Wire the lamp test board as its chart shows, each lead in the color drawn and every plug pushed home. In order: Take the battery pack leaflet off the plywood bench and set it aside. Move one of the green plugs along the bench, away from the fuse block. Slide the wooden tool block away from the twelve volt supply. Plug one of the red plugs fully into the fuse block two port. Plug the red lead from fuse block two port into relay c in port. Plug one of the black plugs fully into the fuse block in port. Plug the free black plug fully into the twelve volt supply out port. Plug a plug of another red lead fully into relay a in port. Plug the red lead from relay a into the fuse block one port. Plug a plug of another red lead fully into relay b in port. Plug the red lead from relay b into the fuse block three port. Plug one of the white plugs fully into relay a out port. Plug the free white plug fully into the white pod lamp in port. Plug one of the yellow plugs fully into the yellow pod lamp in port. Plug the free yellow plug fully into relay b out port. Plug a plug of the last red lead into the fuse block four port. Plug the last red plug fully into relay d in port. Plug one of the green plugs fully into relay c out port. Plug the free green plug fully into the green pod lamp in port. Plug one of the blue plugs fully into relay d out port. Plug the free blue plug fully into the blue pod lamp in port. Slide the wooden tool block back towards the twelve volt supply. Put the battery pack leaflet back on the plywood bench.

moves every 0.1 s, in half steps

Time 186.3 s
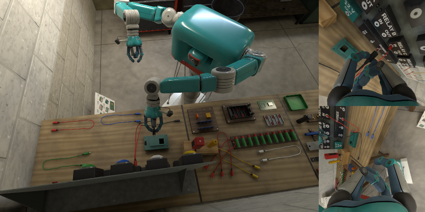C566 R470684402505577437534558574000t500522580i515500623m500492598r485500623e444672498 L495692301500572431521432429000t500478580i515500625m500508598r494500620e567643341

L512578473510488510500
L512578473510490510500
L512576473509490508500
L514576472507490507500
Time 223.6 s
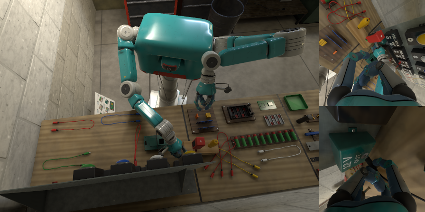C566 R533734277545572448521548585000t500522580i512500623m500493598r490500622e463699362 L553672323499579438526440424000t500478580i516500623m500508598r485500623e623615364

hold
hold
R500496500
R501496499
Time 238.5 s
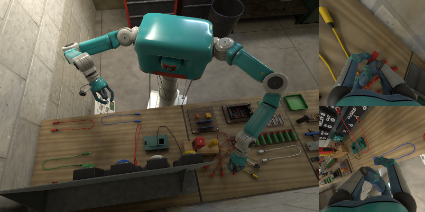C566 R437689340535579450479559578000t500522580i515500623m500493598r485500623e380685416 L605739259495579439494439421000t500478580i511500623m500508598r489500623e635658347

L500396540492526503500e549440556
L498398545490530502500
L496396550489532503500
L496400552489532506500
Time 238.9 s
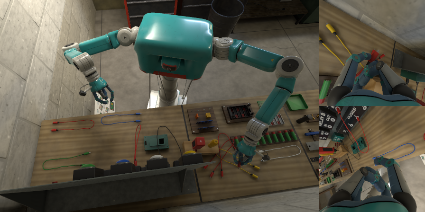C566 R437689340535579450479559578000t500522580i515500623m500493598r485500623e380685416 L604720267483575436481434428000t500478580i511500623m500508598r489500623e647647360

L498402557487532507500
L495404559486532509500
L494404561487532510500
L492406559489532509500
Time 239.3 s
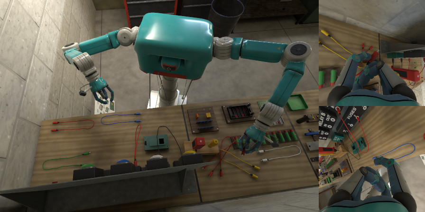C566 R437689340536579450479559578000t500522580i515500623m500492598r485500623e380685416 L603696281461566436469425442000t500478580i511500623m500508598r489500623e658645377

L492406559487532510500
L492406559487534510500
L494406561487534510500
L492406559487534510500
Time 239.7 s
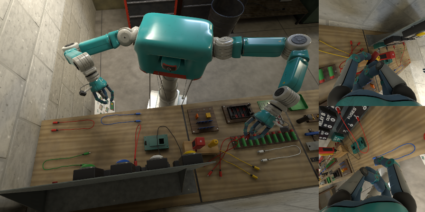C566 R437689340535579450479559578000t500522580i515500623m500493598r485500623e380685416 L601676294442557442462418458000t500478580i511500623m500508598r489500623e663647390

L491410561487532510500
L487412565487532510500
L482416572490534513500
L478420574492534514500
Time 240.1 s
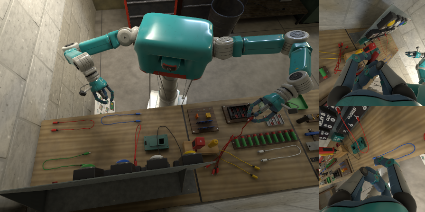C566 R437689340535579450479559578000t500522580i515500623m500493598r485500623e380685416 L598657308425546453461411475000t500478580i511500623m500508598r489500623e665648398

L475430574492534514500
L473440571493532516500e506514514
L474448567495528514500
L477452561494524511500
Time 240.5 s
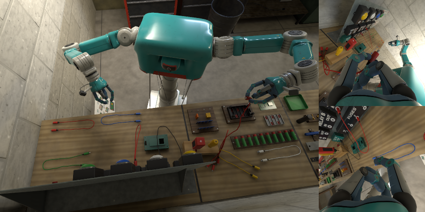C566 R437689340535579450479559578000t500522580i515500623m500493598r485500623e380685416 L592644324411535470466406489000t500478580i511500623m500508598r489500622e666651402

L482464547497518509500
L488478530499512504500
L493486516500508503500
hold
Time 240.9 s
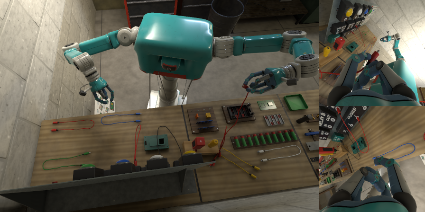C566 R437689340535579450479559578000t500522580i515500623m500493598r485500623e380685416 L589639331407531479469405494000t500478580i511500623m500508598r490500622e667651403

L500496503
hold
hold
hold
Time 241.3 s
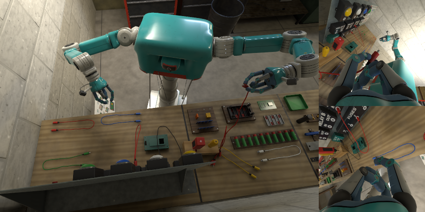C566 R437689340535579450479559578000t500522580i515500623m500492598r485500623e380685416 L589639332407531480470405494000t500478580i511500623m500508598r490500622e667651403

hold
hold
hold
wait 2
L499498501
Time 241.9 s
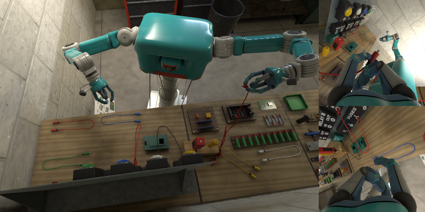C566 R437689340535579450479559578000t500522580i515500623m500493598r485500623e380685416 L589639332407531479470405494000t500478580i511500623m500508598r490500622e667651403

hold
hold
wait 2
L499482496
L497464492
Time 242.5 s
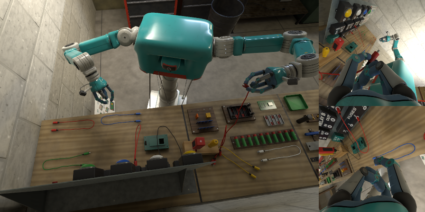C566 R437689341535579450479559578000t500522580i515500623m500493598r485500623e380685416 L588637331407531479470405493000t500478580i511500623m500508598r490500622e666650402

L496454490
L496452490
L496452490
L496450490
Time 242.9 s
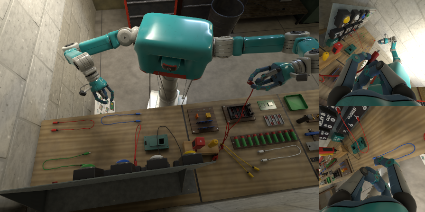C566 R437689340535579450479559578000t500522580i515500623m500493598r485500623e380685416 L588627328407531480470405494000t500478580i512500623m500508598r490500622e664646397

L494450489
L496452487
L497452489
L497452492
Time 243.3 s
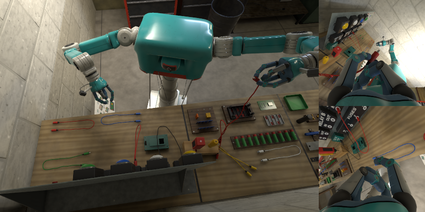C566 R437689340535579450479559578000t500522580i515500623m500492598r485500623e380685416 L587618326407531480470405494000t500478580i512500623m500508598r490500622e661641391

L496462493
L497472494
L500484497
L501490499
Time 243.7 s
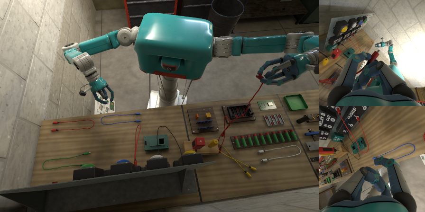C566 R437689340535579450479559578000t500522580i515500623m500493598r485500623e380685416 L586612324407531480470405494000t500478580i512500623m500508598r490500622e659639388

hold
hold
hold
L500498503
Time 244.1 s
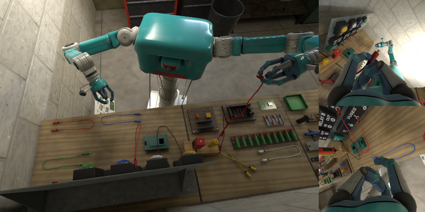C566 R437689340535579450479559578000t500522580i515500623m500493598r485500623e380685416 L586612324407531480470405494000t500478580i512500623m500508598r490500622e659639388

hold
hold
hold
hold
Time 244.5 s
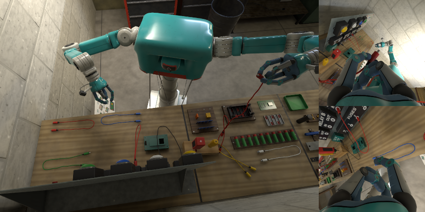C566 R437689340535579450479559578000t500522580i515500623m500493598r485500623e380685416 L586612324407531479470405494000t500478580i512500623m500508598r490500622e659639388

hold
hold
hold
hold
hold
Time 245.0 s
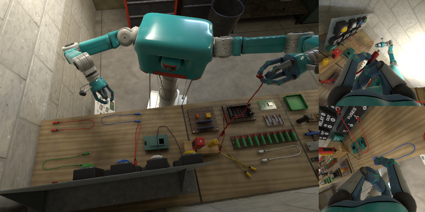C566 R437689340535579450479559578000t500522580i515500623m500493598r485500623e380685416 L586612324407531480470405494000t500478580i512500623m500508598r490500622e659639388

hold
hold
L501494496500496500500
L503488491500492500500
L504486490500490500500
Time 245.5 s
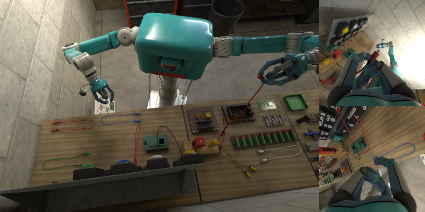C566 R437689340535579450479559578000t500522580i515500623m500493598r485500623e380685416 L586611324408531478470405493000t500478580i512500623m500508598r490500622e659638388

L503486489500488500500
L503486489500488500500
L503486489499488501500
L504488490499488501500
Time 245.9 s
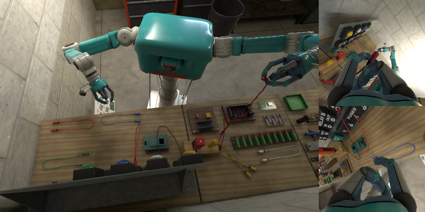C566 R437689340535579450479559578000t500522580i515500623m500493598r485500623e380685416 L587609320410531469471405490000t500478580i512500623m500508598r490500622e659638388

L504488490500490500500
L504486490500490500500
L503486489500488500500
L504488487500488500500
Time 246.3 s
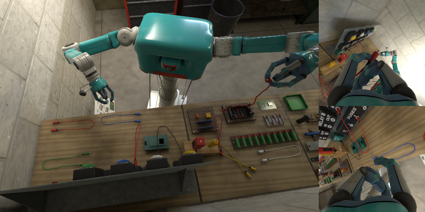C566 R437689340535579450479559578000t500522580i515500623m500492598r485500623e380685416 L588607317413531462472405488000t500478580i512500623m500508598r490500622e658637387

L504488487500490500500
L503488489500490500500
L503486489500488500500
L504486490500488500500
